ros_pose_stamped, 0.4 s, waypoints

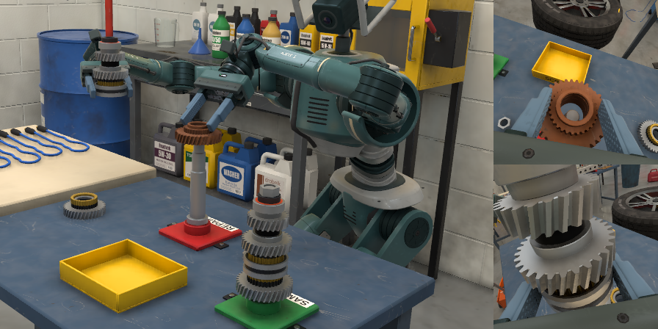R 622 -37 1053, 11 96 -26, 99 -12 0, 72. L 527 255 1045, 71 38 -59, 47 -88 0, 56. Base. Camera 1040 1483 1362, -43 -85 -29, -90 44 4
right_pose: {position: {x: 0.6221, y: -0.0372, z: 1.0529}, orientation: {x: -0.595, y: -0.526, z: -0.453, w: 0.404}}
right_gripper: {position: 0.0716}
left_pose: {position: {x: 0.5273, y: 0.2551, z: 1.0453}, orientation: {x: -0.864, y: -0.218, z: -0.441, w: 0.112}}
left_gripper: {position: 0.0565}
base: {forward: 0.0000, left: 0.0000, turn_left: 0.000}

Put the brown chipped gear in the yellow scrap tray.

right_pose: {position: {x: 0.6204, y: -0.0381, z: 1.0591}, orientation: {x: -0.593, y: -0.526, z: -0.456, w: 0.405}}
right_gripper: {position: 0.0616}
left_pose: {position: {x: 0.5878, y: 0.2947, z: 1.0718}, orientation: {x: -0.864, y: -0.209, z: -0.447, w: 0.103}}
left_gripper: {position: 0.0465}
base: {forward: 0.0001, left: 0.0000, turn_left: 0.000}
